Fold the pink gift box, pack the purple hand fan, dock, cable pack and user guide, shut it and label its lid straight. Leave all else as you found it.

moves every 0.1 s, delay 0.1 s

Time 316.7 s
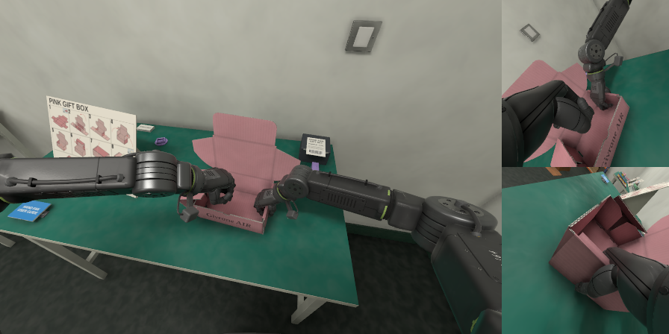C546 R513644334511599501405511528008t514530605i517548606m503553605r489550602l476548591e591583289 L485602319512599508423514437000t521460570i514455606m505463564r491466560l481467555e389551283

L506504501502497499500t498502498r500500497l500500496
L518512500506492496500m500500499
L528519500509488493500t499502499i500502499
L534521499510486491500
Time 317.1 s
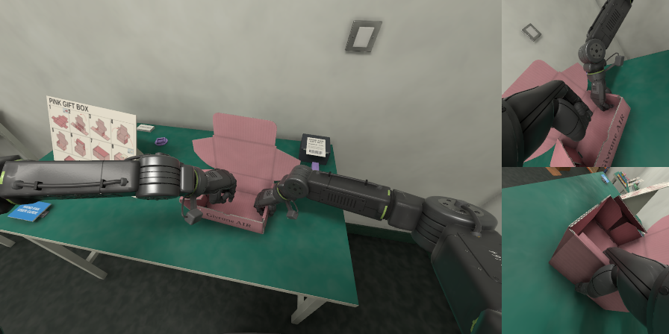C546 R513644334511599501405511528008t514530605i517548606m503553605r489550602l476548591e591583289 L488604319514598512427518434000t518462568i514458605m506463563r492466556l481468551e393556286

L535522500510486491500
L534524501510488492500
L532526503508490493500
L529530505506494495500
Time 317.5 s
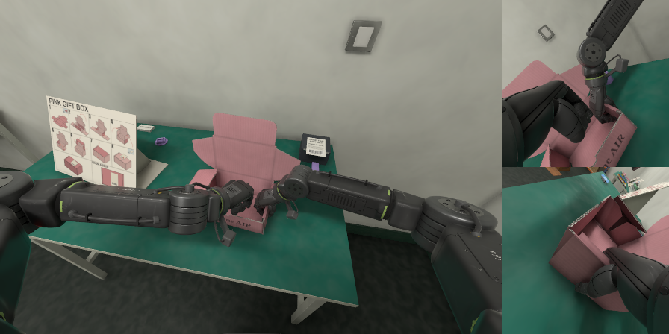C546 R513644334511599501405511528008t514530605i517548606m503553605r489550602l476548591e591583289 L501612320520594526441533426000t518463567i514460604m505463562r492466556l481467550e403572292

L522529505e524526505
L512524504
L504516502
hold
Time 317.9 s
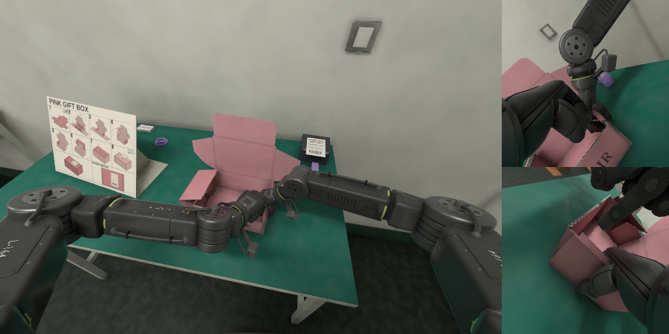C546 R513645334511599501405511528008t514530605i517548606m503553605r489550602l476548591e591583289 L508622321522593530445537426000t518463567i514460604m505463562r492466556l481467550e409580293

hold
L499501500500499500500
hold
L500500500
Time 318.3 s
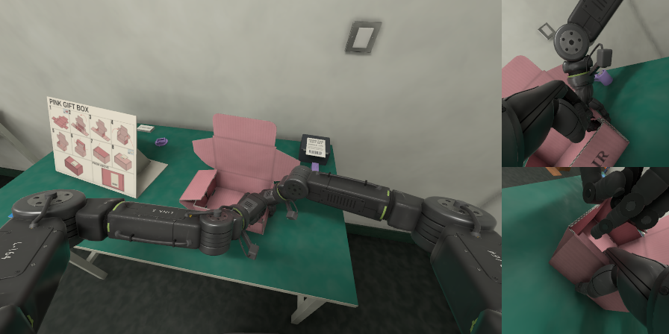C546 R513645334511599501405511528008t514530605i517548606m503553605r489550602l476548591e591584289 L508623321522593530445537425000t518463567i514460604m505463562r492466556l481467550e410581293

hold
L501500502
L504501504
L505502504
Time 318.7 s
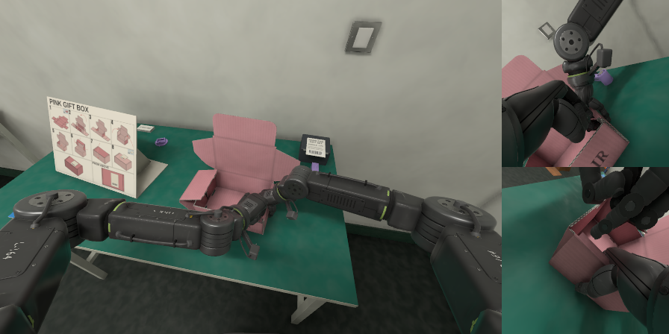C546 R513645334511599501405511528008t514530605i517548606m503553605r489550602l476548591e591584289 L508623322522593530445537425000t518463567i514460604m505463562r492466556l481467550e410581293

L503505503
R500509500 L500507501
R500510500 L499509500
R500511500 L499510500i499497501
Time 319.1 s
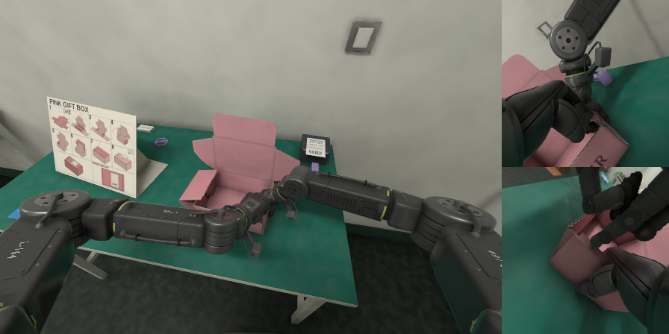C546 R513645334511599501405511528008t514530605i517548606m503553605r489550602l476548591e591584289 L509625322522593531445538425000t518463567i514460604m505463562r492466556l481467550e411582293

L500513500
L500514501
Li500498501
hold
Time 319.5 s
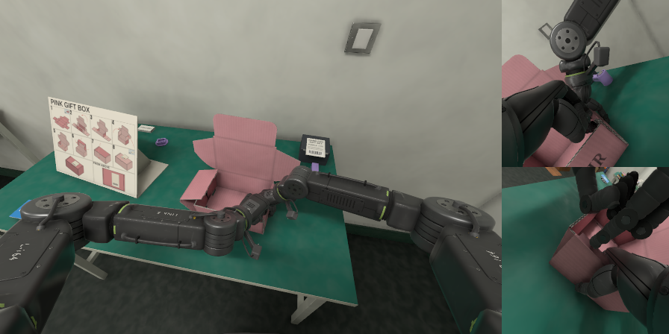C546 R513645335511599501405510528008t513530605i517548606m503553605r489550602l476548591e591584290 L509625323523592532446539426000t518463567i514458605m505463562r492466556l481467550e411583293

Li500501500
Li501503499
Li501504499
hold
Li501504499
L501514502
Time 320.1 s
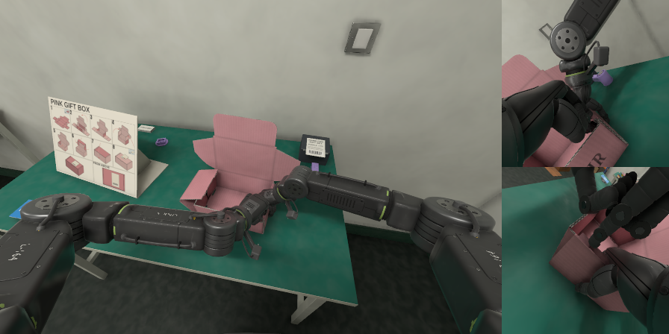C546 R513645335511599501405510528008t513530605i517548606m503553605r489550602l476548591e591584290 L509625323523592532446539426000t518463567i514459605m505463562r492466556l481467550e411583293

L501515502
L500516502
hold
L500513503
L501509503
L501505503
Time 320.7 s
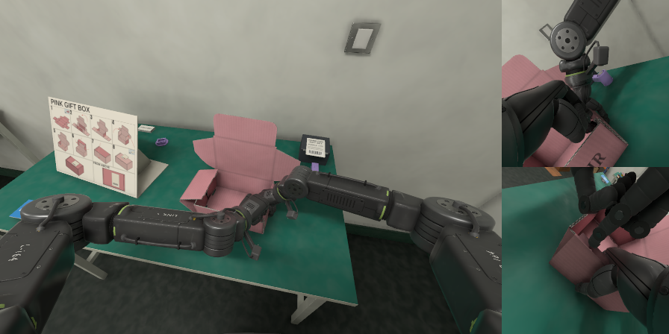C546 R513645335511599501405510528008t513530605i517548606m503553605r489550602l476548591e591584290 L509625323523592532446539426000t518463567i514458605m505463562r492466556l481467550e411583293

L501500502i501504499e501495504
R501510500498501499500t500509497i500496498r500499500 L501497502i501504499
L500495501i500504499
L499494501
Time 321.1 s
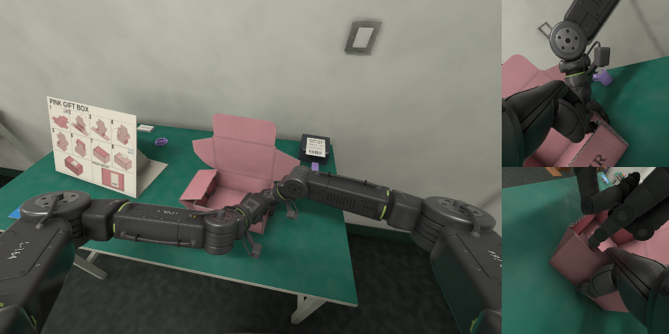C546 R513645334511599501404511528008t513530605i517548605m503553605r489550602l476548591e590583289 L509624322522593531445538425000t518463567i515462604m505463562r492466556l481467550e411581294

Rr500499500 Li500499500
Li500499500
hold
L500501500
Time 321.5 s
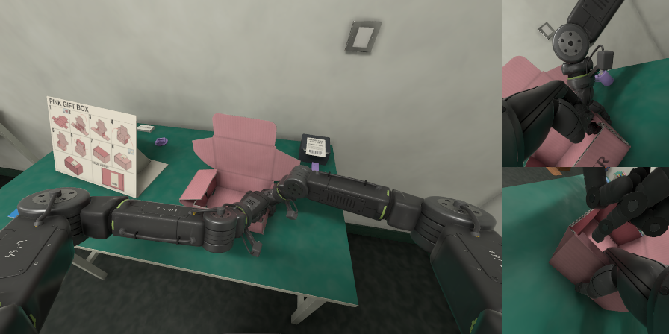C546 R513645334512599501405511528008t513530605i517548605m503553605r489549602l476548591e591583289 L509623322522593530445538425000t518464568i515463603m505463562r492466556l481467550e411581294

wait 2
L500504500
L499507500
L499510500
L499510501
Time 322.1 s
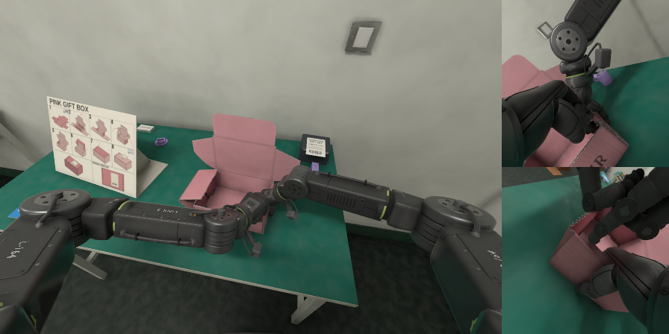C546 R513645334512599501405511528008t513530605i517548605m503553605r489549602l476548591e591583289 L509625322522593530445538425000t518464568i515463603m505463562r492466556l481467550e411582293

R500506500496501501500
R500501500495501502500 Lt500499500
R501498501496502504500 Li500498501
R501496501498502505500
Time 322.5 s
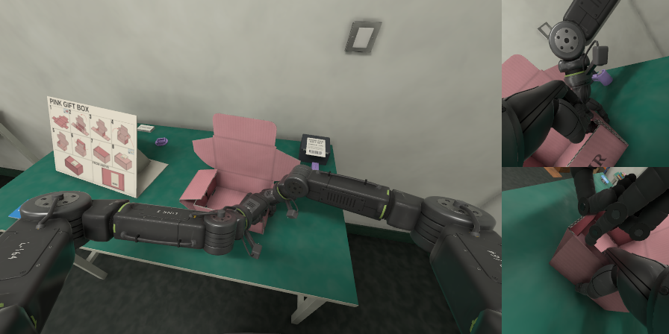C546 R513644334510599498404510528008t513529605i517548605m503553605r489549602l476548591e591584289 L509625322523592531445538426000t518464568i515463603m505463562r492466556l481467550e411582293

R502494501500501508500t501509497r500499500 Li499497501
R502492500501501511500 Li499496501
R503492500502501514500
R502493500503501514500l501500500
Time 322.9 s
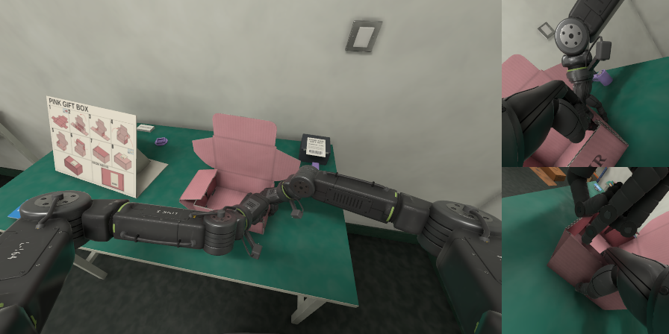C546 R513642333499600500404499529008t513530605i517548605m503553605r489549602l476548591e595584285 L509624322523592531445538425000t518463568i515463603m505463562r492466556l481467550e411582293

R502495499504500514500r500498499
R502497499504500513500 Li499495502
R502500500503500510500
R501503500 Li499494502
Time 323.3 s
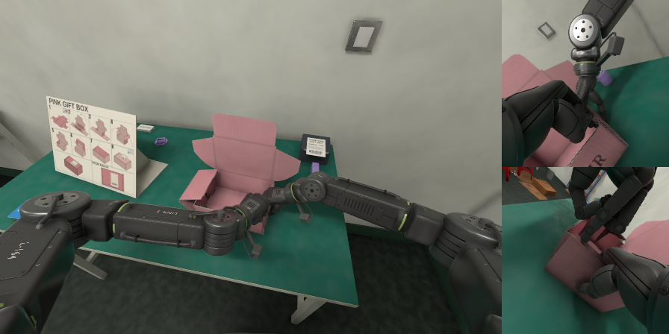C546 R513641333483599504406483528009t513529605i517548605m503553605r489549602l477550592e598587280 L510624322523592531445538426000t518463568i515463604m505463562r492466556l481467550e411582293

Ri500496499r500499500l500499500 L499508501i498493502
Rt501510497 Li498492502
hold
Li498492502
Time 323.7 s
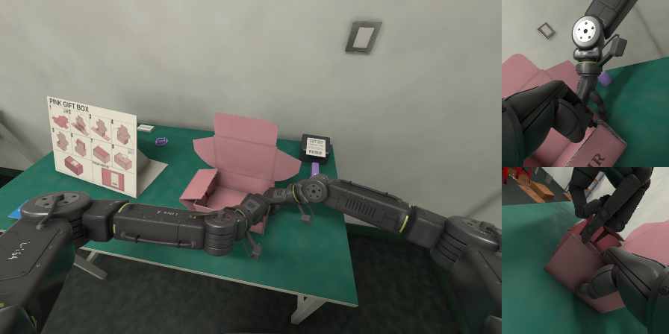C546 R514642334482598505406482528009t513529605i518547605m503553605r489548602l476550592e598588280 L510625322523592531445538426000t518463568i515462604m505463562r492466556l481467550e412582293

Ri500497499
Li498493502
R500506500 Li498492502
R500509499l500499500 Li498491502
R501512499
R501514499 Li498491502
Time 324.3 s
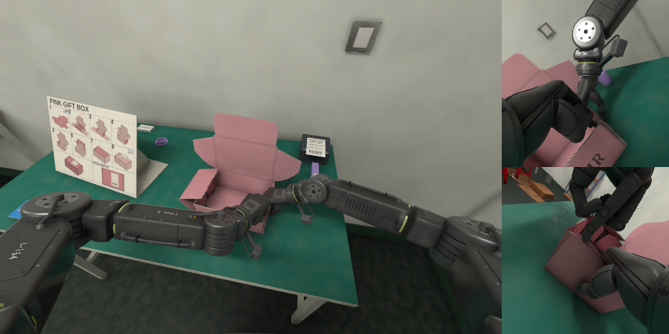C546 R514642334482598505406481528008t513529605i518547605m503553605r489548602l476550592e598588281 L510625322523592531445538426000t518463568i515461604m505463562r492466556l481467550e411582293

R501515499499501502500
R500515499i500496499r500498499 L499506503
L499502504i498492502
R500515499 L498497504
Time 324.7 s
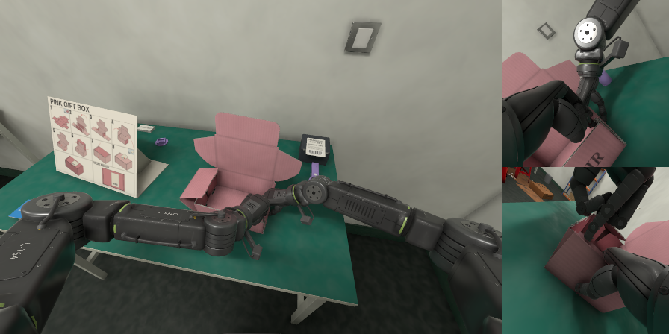C546 R514643335481598506406480528008t513529605i518547605m503553605r489548602l476550592e598589281 L510625322523592531445538426000t518463568i514459605m505463562r492466556l481467550e412583294

Rt500510497r501499500 L496493500i498492502
Rl501499500 L493490492i499496500
L488492484i501504499e488495495
L485498479e485499491
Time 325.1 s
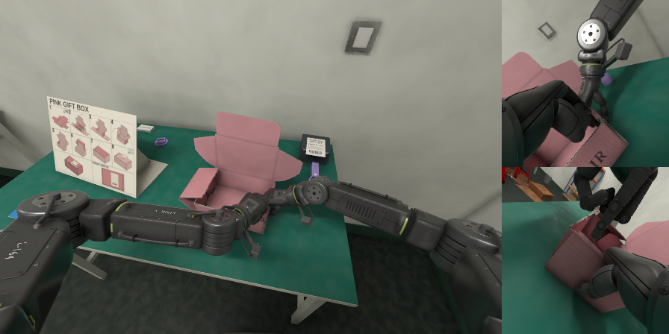C546 R514643334481598507406480528008t513529605i518547605m503553605r490548602l476549592e598589280 L508622320522593530445538425000t518463568i513453606m505463562r492466556l481467550e409581293

L486508482i501508498e487503490
Rl501498500 L490516488i500504499
L495519496
L499517502
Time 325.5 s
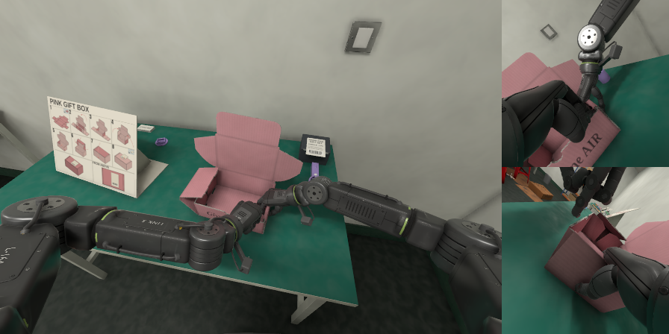C546 R514643334481598507406480528008t513529605i518547605m503553605r490548602l476549592e599589280 L503625315522593531445538425000t518463568i514460605m505463562r492466556l481467550e406583289

L501511506
L502505510
L503502511
L503501510
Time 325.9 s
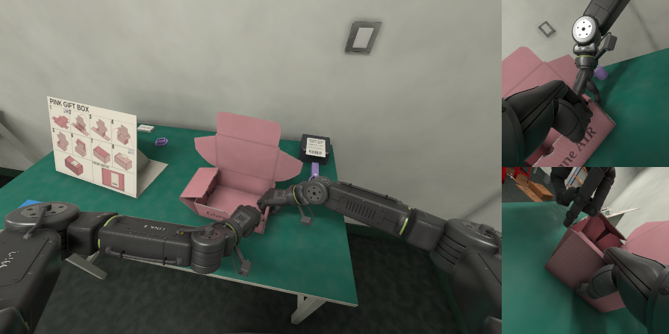C546 R514643334481598506406480528008t513529605i518547605m503553605r490548602l476549592e598589280 L504629316522593530445538425000t518463568i515461604m505463562r492466556l481467550e406584289

L502501508
hold
Li499495502
hold
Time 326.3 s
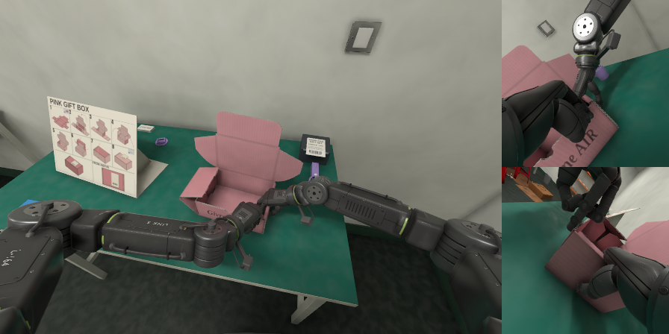C546 R514643334481598506406480528008t513529605i518547605m503553605r490548602l476549592e598589280 L504629318522593530445538425000t518463568i515463604m505463562r492466556l481467550e407584290

Li499495502
Li499495502
Rt500512497 Li499494502
Rt501517494i499493497m500498499r500498499
